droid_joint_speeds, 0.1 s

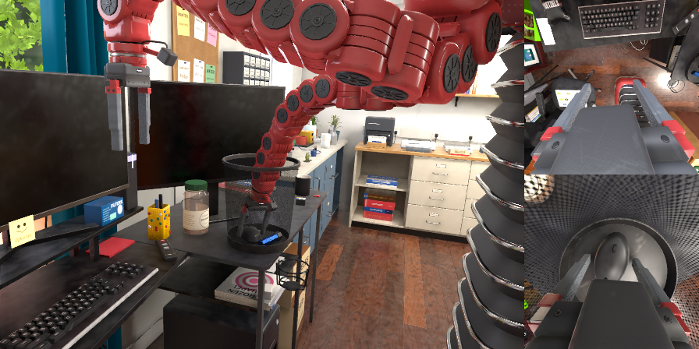R joints -28 29 29 -13 6 -7 9, 623 -295 26, 24 -12 -96, -68 -73 -7, 80. L joints 63 36 -30 5 19 -40 13, 638 301 413, 0 0 -100, 12 -99 0, 80. Torso joints 781. Camera 166 880 514, 33 -92 -22, -94 -35 4

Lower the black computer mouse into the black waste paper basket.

[-0.19, 0.02, 0.14, 0.04, -0.18, -0.08, 0.09, 0.00, 0.00, 0.00, 0.00, 0.00, 0.00, 0.00, 0.00, 0.00, 0.001]
